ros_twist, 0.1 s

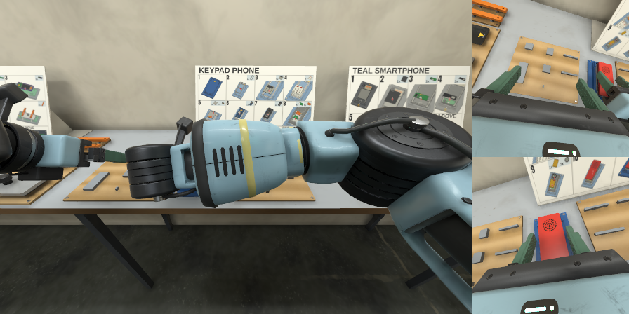R 613 118 46, 82 -1 -57, -1 -100 0, 60. L 548 312 110, 75 0 -67, 1 -100 0, 110. Base. Head 0 35. Camera 263 0 315, 82 0 -58, 0 -100 0

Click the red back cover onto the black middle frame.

right_twist: {linear: {x: 0.000, y: 0.000, z: 0.000}, angular: {x: 0.00, y: 0.00, z: 0.00}}
right_gripper: {position: 0.060}
left_twist: {linear: {x: 0.000, y: 0.000, z: 0.000}, angular: {x: 0.00, y: 0.00, z: 0.00}}
left_gripper: {position: 0.110}
cmd_vel: {linear: {x: 0.000, y: 0.000}, angular: {z: 0.00}}
head: {pan: 0.00, tilt: 0.00}
